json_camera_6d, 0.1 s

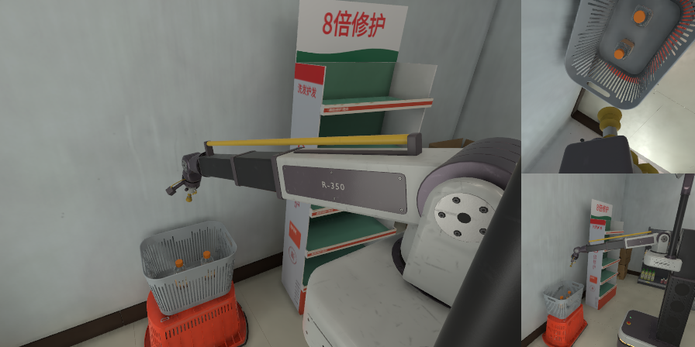R -285 105 1071, -25 74 63, 87 46 -19, 40. Camera 1362, 1 -90 -43
{"arm": {"position": [-0.285, 0.105, 1.071], "rotation": [0.427, -0.500, 0.754, 0.869, 0.458, -0.189], "gripper": 0.040}}

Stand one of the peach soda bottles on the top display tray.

{"arm": {"position": [-0.271, 0.151, 1.106], "rotation": [0.497, -0.473, 0.728, 0.835, 0.488, -0.253], "gripper": 0.040}}
